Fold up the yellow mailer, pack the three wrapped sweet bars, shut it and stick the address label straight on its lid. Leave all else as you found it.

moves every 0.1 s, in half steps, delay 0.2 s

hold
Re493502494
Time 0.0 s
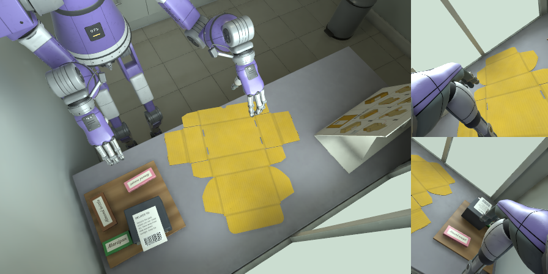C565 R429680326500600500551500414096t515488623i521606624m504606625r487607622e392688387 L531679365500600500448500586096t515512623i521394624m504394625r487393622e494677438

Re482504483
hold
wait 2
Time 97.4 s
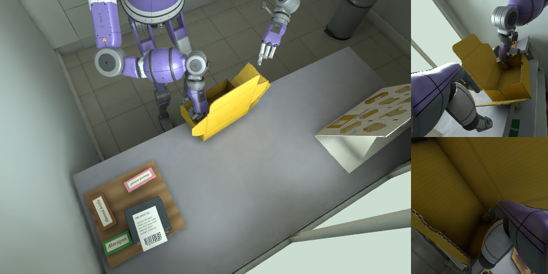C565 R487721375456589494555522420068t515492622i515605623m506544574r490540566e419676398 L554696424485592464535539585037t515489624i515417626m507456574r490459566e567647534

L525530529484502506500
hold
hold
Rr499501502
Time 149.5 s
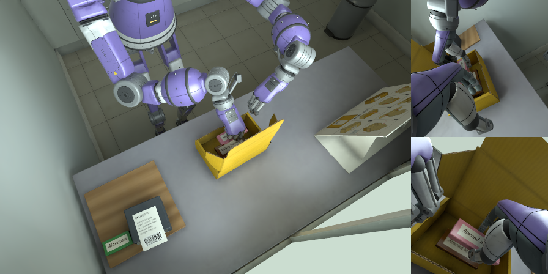C565 R524706347500600500552500415021t516521624i516570625m507545563r490543556e439678373 L550700377505600505579493561062t515492624i521415625m504414625r487414622e560662458

R500498500 L500498500
R500496500e503508495 L500496500e504506499
Rt499513497e506518491 Le509514498
R500498500e511528488 Le511524497
Re514532487 L500494498e514526495
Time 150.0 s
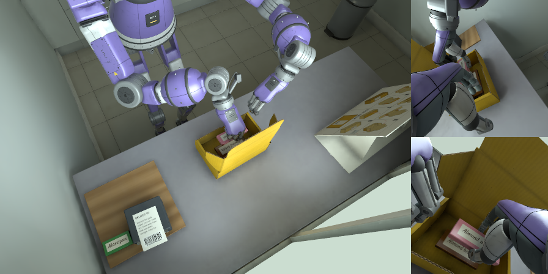C565 R524705347500600500552500415021t516521624i516570625m507545563r490543556e439678372 L550700377505600505579493562062t515492624i521415625m504414625r487414622e560662458

Re516536486 Le514530493
R500498500e516536486 L500498500e514532493
Re516532486 Le512530493
R500498500e516528488 L500500500e510526492
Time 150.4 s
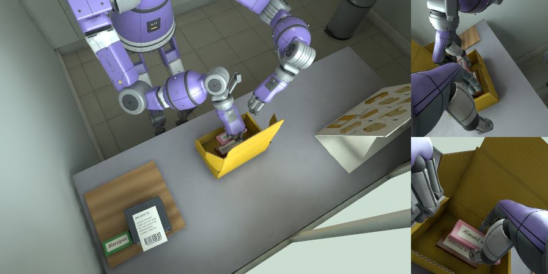C565 R524705347500600500552500415021t514521624i516570625m507545563r490543556e441685370 L550700377505600505579493561062t515492624i521415625m504414625r487414622e563668457

R500502500e513524491 Le508522494
Rt502513498e510518494 L500502500e505518495
Le503510497
hold
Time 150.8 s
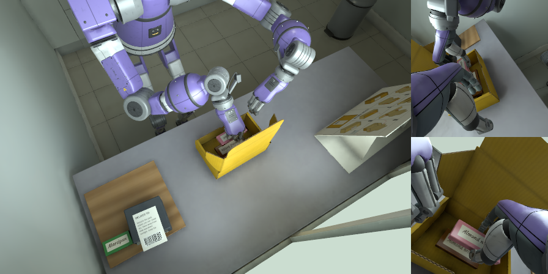C565 R524706347500600500552500415021t514521624i516570625m507545563r490543556e444692367 L550700377506600504579493562062t515492624i521415625m504414625r487414622e565674456

hold
hold
hold
R503526495
R506550491
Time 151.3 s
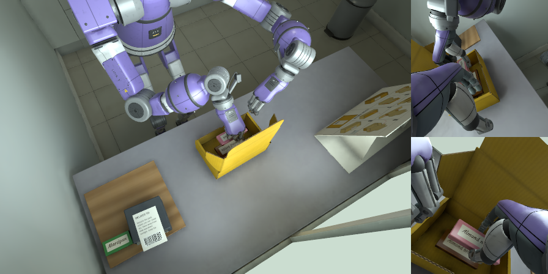C565 R524705347500600500552500415021t515521624i516570625m507545563r490543556e445693367 L550700377505600504579493562062t515492624i521415625m504414625r487414622e565675455

R507564489
R505560489
R504554493
R503544495
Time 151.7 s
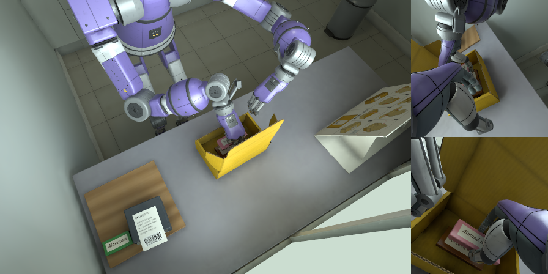C565 R525713345500600500552500415021t515521624i516570625m507545563r490543556e443695368 L550700377505600505579493562062t515492624i521415625m504414625r487414622e565675455

R503536497
R500526498
hold
R500504502
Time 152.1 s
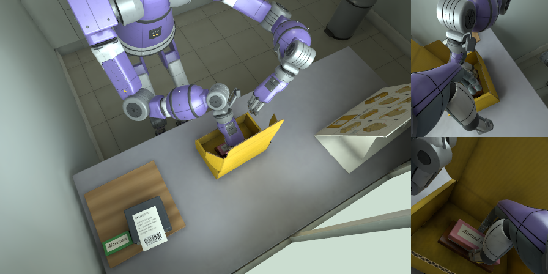C565 R526723344500600500552500415021t515521624i516570625m507545563r490543556e441698370 L550700377505600505579493561062t515492624i521415625m504414625r487414622e565675455

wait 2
R500502500t501510498i501491498
Rt500503500i500497500
Rt500499500i500501500
Rt500499500i500501500
Rt500498500i500501500
Rt500498500i500502500
Rt500494500i500506500m500500502r500499502
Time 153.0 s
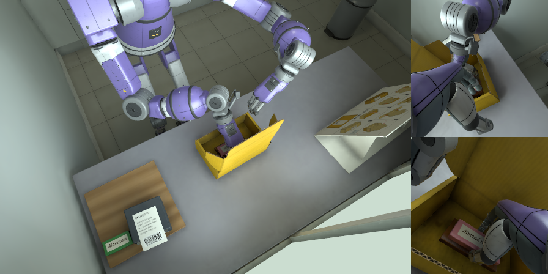C565 R526725344500600500552500415024t515519624i515572625m507545563r490543556e441698371 L550700377505600505579493561062t515492624i521415625m504414625r487414622e565675455

Rt500494500i500508500m500499506r500499505
Rt500496500m500498507r500499505
Rm500499507r500499505
R500494500m500500505r500499505
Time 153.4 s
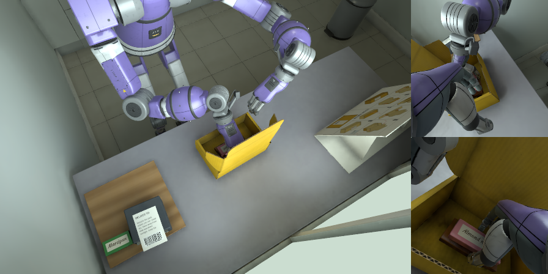C565 R526725344500600500552500415033t515513624i515579626m507544567r490542559e440698371 L550700377505600505579493561062t515492624i521415625m504414625r487414622e565675455

R500464502r500499504
R497432503r500499503e513480481
R488420505e510476478
R479424503t501498500i500503500m500500501e502480476
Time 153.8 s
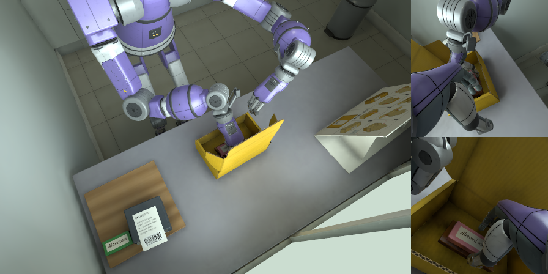C565 R526720344500600500552500415034t515513624i515581625m507543573r490541565e441698370 L550700377505600505579493561062t515492624i521415625m504414625r487414622e565675455

R456438503496500499500t501493500i500507500e476484465
R432452501495500497500t500494500e445484449
R412466496495500497500e420488450
R402478489495500497500e410498464
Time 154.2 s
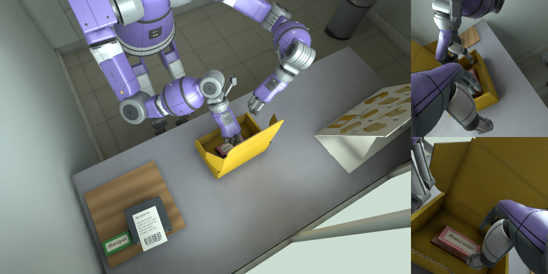C565 R519706345501600498552498415040t515509624i515585626m507543574r490540566e440694365 L550700377505600505579493561062t515492624i521415625m504414625r487414622e565675455

R401488476e407504478
R402494462498500500500e403502485
R404494448e400494487
R410498442
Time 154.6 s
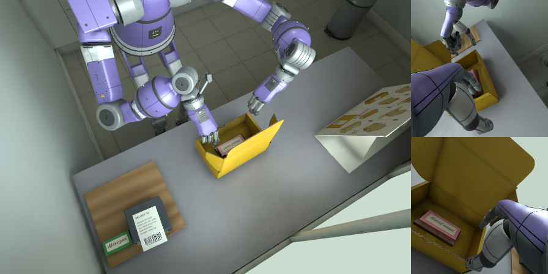C565 R500701342504600494552493415043t515507624i515587625m507543574r490540566e423693357 L550700377505600505579493562062t515492624i521415625m504414625r487414622e565675455

R412498434501500502500
R417498429501502504500
R425498423499504506500
R435498417499504506500
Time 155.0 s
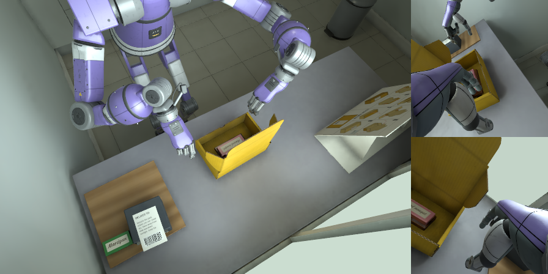C565 R481701329503600494552494415043t515507624i515587625m507543574r490540566e402691355 L550700377505600504579493562062t515492624i521415625m504414625r487414622e565675456

R438496412500504508500
R439496410500504508500
R439496410498504508500
R439498410499504506500
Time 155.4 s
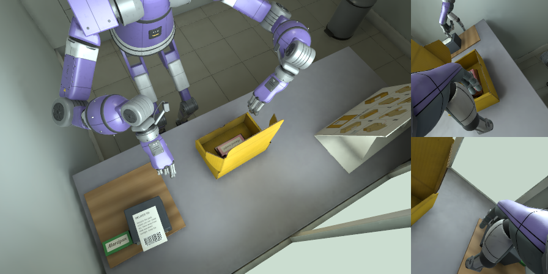C565 R467700312498600494550496414043t515507624i515587625m507543574r490540566e390686354 L550700377505600504579493562062t515492624i521415625m504414625r487414622e565675456

R439496410499504506500
R441496410498504508500
R441496410498506508500
R441498410498506508500
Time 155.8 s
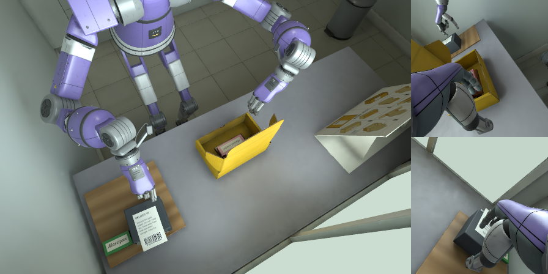C565 R454699294493600494548498412043t515507624i515587625m507543574r490540566e384680352 L550700377505600505579493562062t515492624i521415625m504414625r487414622e565675455

R441502415498504508500
R443506417499504506500
R449518427499502504500
R455530435
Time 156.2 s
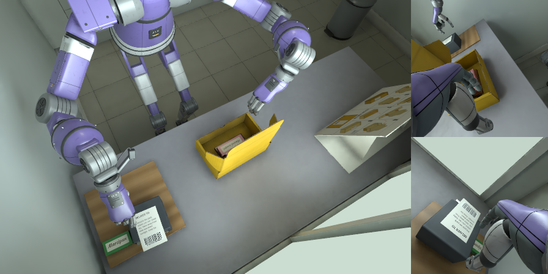C565 R441699275487599494545500411043t515507624i515587625m507543574r490540566e384675349 L550700377505600505579493562062t515492624i521415625m504414625r487414622e565675455

R461542442498500501500
R466546448
R479530468
R493512488
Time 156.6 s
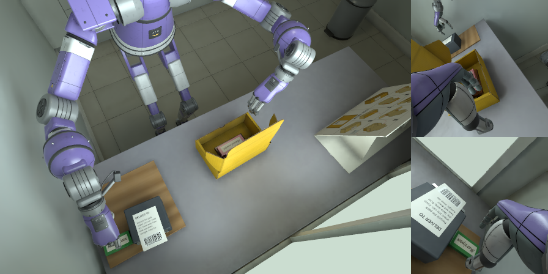C565 R431706262486599494544501410043t515507624i515587625m507543574r490540566e386673347 L550700377505600505579493562062t515492624i521415625m504414625r487414622e565675455

hold
hold
hold
R500524498
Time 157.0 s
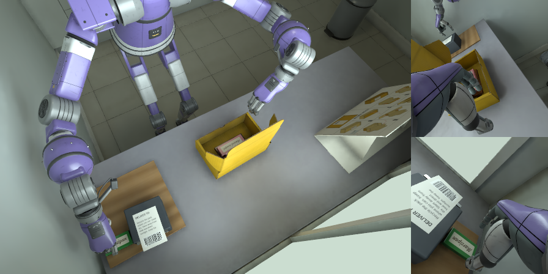C565 R429709259486599493544500410043t515507624i515587625m507543574r490540566e388673347 L550700377505600505579493561062t515492624i521415625m504414625r487414622e565675455

R501548494
R502558492
R502552492
R501544494
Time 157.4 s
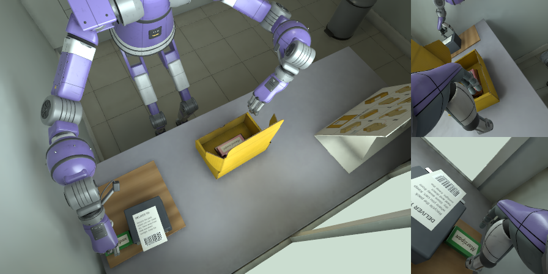C565 R429715259486599493544500410043t515507624i515587625m507543574r490540566e388675347 L550700377505600505579493561062t515492624i521415625m504414625r487414622e565675455

R501540496t500503500i500498500
R501536496t500509500i500492500
R501532496t500512500i500488500
R500520498t500511500i500488500
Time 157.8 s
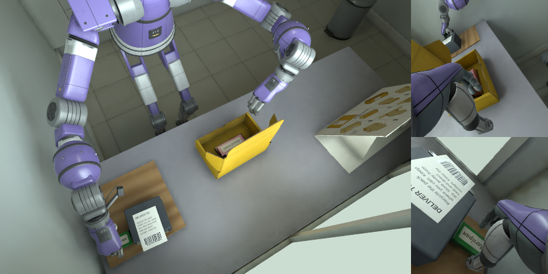C565 R430724257486599493544500410041t515508624i515586625m507543574r490540566e391677348 L550700377505600505579493561062t515492624i521415625m504414625r487414622e565675455

Rt500509500i500489500
Rt500508500i500495500
Rt501500499
Rt501504499i501492499m500500498r500500499
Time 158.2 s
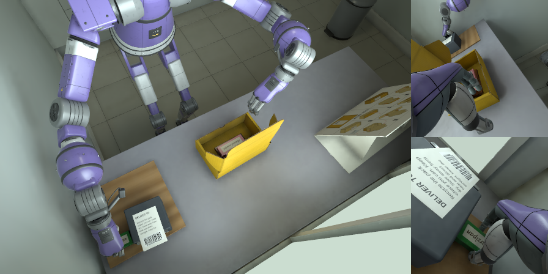C565 R430727257486599493545500410026t514518625i515575626m507543574r490540566e393678348 L550700377505600504579493561062t515492624i521415625m504414625r487414622e565675455

Rt502509498i502487497m500500497r500500497
Rt501511498i502487497m500500497
Rt501514498i502485497m500500497r500500497
R498502501t500513498m500500497r500500497
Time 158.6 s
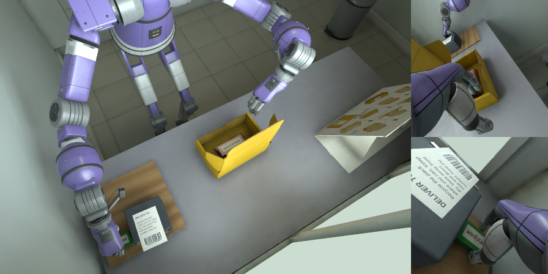C565 R430727257486599493545500410025t515518624i515573625m507543572r490540564e393678348 L550700377505600505579493561062t515492624i521415625m504414625r487414622e565675455

R497488503m500500497
R494470507m500500497r500500497
R493444513
R491428518t501509499i501491499m500500497r500501497
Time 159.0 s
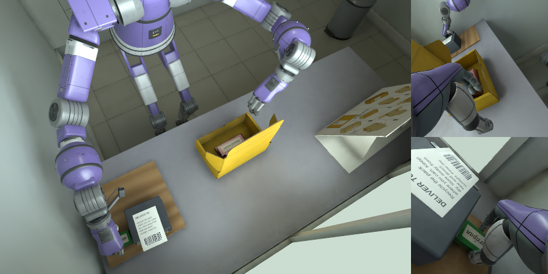C565 R429726257486599493544500410025t515518624i515573625m507543568r490540560e392678348 L550700377505600505579493561062t515492624i521415625m504414625r487414622e565675455

R490414524t501510498i501489498m500500497
R494412531t501512498i501488498r500501498
R509426546t501514498i501486497m500501498r500501499
R526452558502498500500r500501499
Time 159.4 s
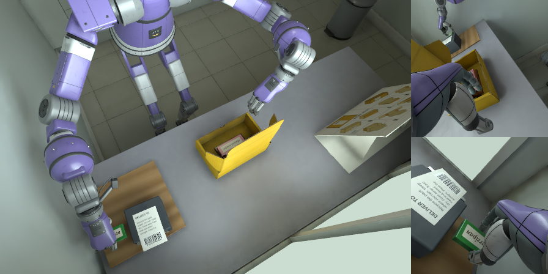C565 R428710261486599493544500410025t515518624i515573625m507543565r490541557e386675349 L550700377505600505579493561062t515492624i521415625m504414625r487414622e565675455

R546478572m500501499r500501499e481504511
R560494581500496500500
R564504587502496500500
R568506590502496500500
